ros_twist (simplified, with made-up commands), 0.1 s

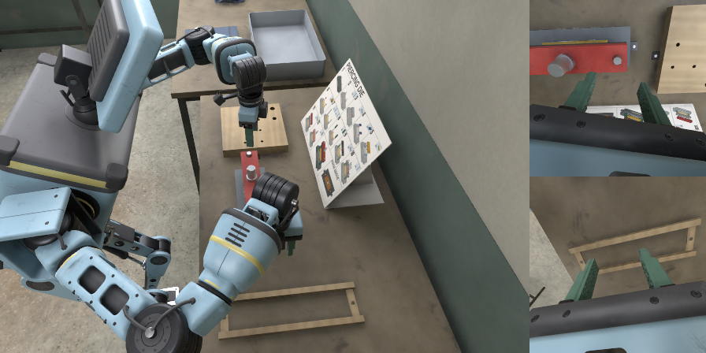R 511 -269 1002, 0 0 -100, 100 0 0, 60. L 493 108 1027, 0 0 -100, 26 96 0, 60. Base. Camera 446 -709 1757, 7 66 -75, 99 -11 -1

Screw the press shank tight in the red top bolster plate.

right_twist: {linear: {x: 0.000, y: 0.000, z: 0.000}, angular: {x: 0.00, y: 0.00, z: 0.00}}
right_gripper: {position: 0.060}
left_twist: {linear: {x: 0.031, y: 0.258, z: -0.008}, angular: {x: 0.00, y: 0.00, z: 0.00}}
left_gripper: {position: 0.060}
cmd_vel: {linear: {x: 0.000, y: 0.000}, angular: {z: 0.00}}
